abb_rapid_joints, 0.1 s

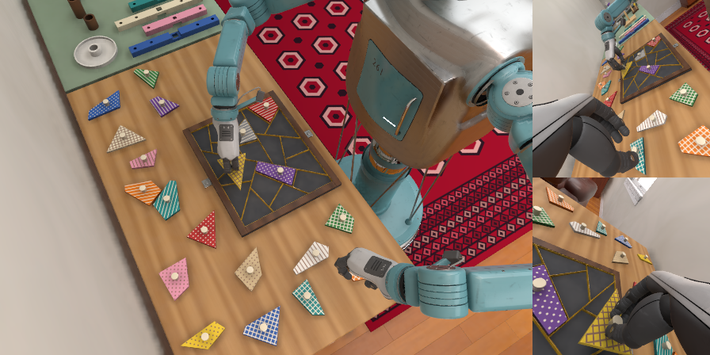R joints 69 34 -70 94 69 -57 -5, 529 -77 76, 0 0 -100, 52 86 0, 7, tips 16 33 125, 21 56 126, 4 54 125. L joints 69 78 -58 105 110 -66 -45, 449 341 181, 1 0 -100, -42 91 0, 25, tips 15 -27 124, 21 -67 125, 4 -67 126. Torso joints 287. Base. Camera 707 443 986, -22 -43 -88, -88 48 -1
T_ROB_R: MoveAbsJ [68.8,33.9,-69.8,93.8,69.3,-57.4,-5.0], vmax, fine, tool0;
T_ROB_R: g_MoveTo 7.3;
T_ROB_R: Set_thumb [15.6,33.0,124.7];
T_ROB_R: Set_index [21.2,56.3,125.8];
T_ROB_R: Set_middle [4.4,54.3,124.8];
T_ROB_L: MoveAbsJ [69.1,78.3,-58.5,104.7,110.3,-66.4,-45.0], vmax, fine, tool0;
T_ROB_L: g_MoveTo 24.8;
T_ROB_L: Set_thumb [14.9,-26.8,124.3];
T_ROB_L: Set_index [21.0,-66.6,125.1];
T_ROB_L: Set_middle [4.2,-66.7,125.6];
Set_torso [286.7];
Set_base [0.0,0.0,0.0];

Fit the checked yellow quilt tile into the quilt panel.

T_ROB_R: MoveAbsJ [68.8,25.6,-71.2,87.8,61.7,-56.8,2.6], vmax, fine, tool0;
T_ROB_R: g_MoveTo 0.0;
T_ROB_R: Set_thumb [16.8,38.1,123.6];
T_ROB_R: Set_index [21.2,52.5,125.0];
T_ROB_R: Set_middle [4.1,53.3,124.9];
T_ROB_L: MoveAbsJ [69.1,78.4,-58.5,104.8,110.4,-66.3,-44.9], vmax, fine, tool0;
T_ROB_L: Set_thumb [15.0,-26.2,124.3];
T_ROB_L: Set_index [21.0,-67.4,125.4];
T_ROB_L: Set_middle [4.3,-66.6,125.6];
